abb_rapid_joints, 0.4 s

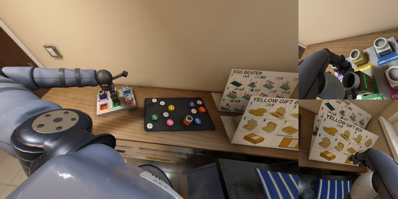R joints 58 105 -32 132 -86 73 -146, 377 -380 371, 0 0 -100, 100 0 0, 96, tips 15 -12 123, 21 106 124, 4 106 125, -13 107 122, -28 104 102. L joints 62 99 -81 131 44 -81 106, 358 493 159, 0 0 -100, -44 -90 0, 30, tips 15 -24 124, 25 -68 126, 7 -70 125, -10 -42 56, -22 -42 51. Torso joints 838. Base. Head 34 50. Camera 112 43 634, 53 35 -77, 55 -83 0
T_ROB_R: MoveAbsJ [58.1,105.0,-32.2,131.7,-86.2,73.0,-145.7], vmax, fine, tool0;
T_ROB_R: g_MoveTo 96.0;
T_ROB_R: Set_thumb [14.9,-12.0,123.1];
T_ROB_R: Set_index [21.1,105.6,124.2];
T_ROB_R: Set_middle [4.0,106.3,125.3];
T_ROB_R: Set_ring [-12.5,106.7,121.6];
T_ROB_R: Set_little [-28.2,104.4,102.2];
T_ROB_L: MoveAbsJ [61.8,99.2,-80.6,131.1,43.9,-80.9,106.0], vmax, fine, tool0;
T_ROB_L: g_MoveTo 30.3;
T_ROB_L: Set_thumb [14.6,-23.7,124.4];
T_ROB_L: Set_index [24.5,-68.3,125.7];
T_ROB_L: Set_middle [6.6,-69.8,124.8];
T_ROB_L: Set_ring [-10.4,-42.0,55.9];
T_ROB_L: Set_little [-22.0,-42.1,50.6];
Set_torso [837.8];
Set_base [0.0,0.0,0.0];
Set_head [33.5,50.4];

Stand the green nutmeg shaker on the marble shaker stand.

T_ROB_R: MoveAbsJ [58.3,105.4,-32.4,131.9,-86.0,72.7,-145.8], vmax, fine, tool0;
T_ROB_L: MoveAbsJ [58.4,97.2,-84.0,128.7,39.3,-78.8,111.5], vmax, fine, tool0;
T_ROB_L: g_MoveTo 15.2;
T_ROB_L: Set_thumb [16.7,-39.9,120.4];
T_ROB_L: Set_index [22.5,-57.3,122.7];
T_ROB_L: Set_middle [6.4,-65.7,123.4];
T_ROB_L: Set_ring [-10.6,-42.2,55.8];
T_ROB_L: Set_little [-21.6,-42.1,50.4];
